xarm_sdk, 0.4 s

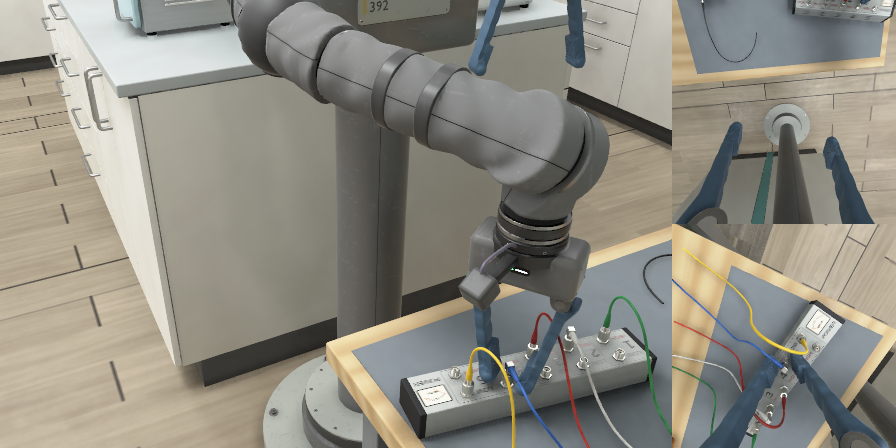R 710 -226 55, 0 0 -100, -83 -56 0, 20. L 416 2 262, 0 0 -100, -24 -97 0, 124. Camera 1103 -607 546, -77 37 -52, 43 90 -1
right.set_servo_cartesian([710.2, -225.8, 54.7, -179.9, -0.2, -56.2])
right.set_gripper_position(139)
left.set_servo_cartesian([416.0, 2.2, 262.0, 179.9, 0.0, -13.8])
left.set_gripper_position(850)

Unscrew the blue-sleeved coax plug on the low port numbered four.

right.set_servo_cartesian([710.1, -225.3, 54.7, -179.9, -0.1, -56.9])
right.set_gripper_position(2)
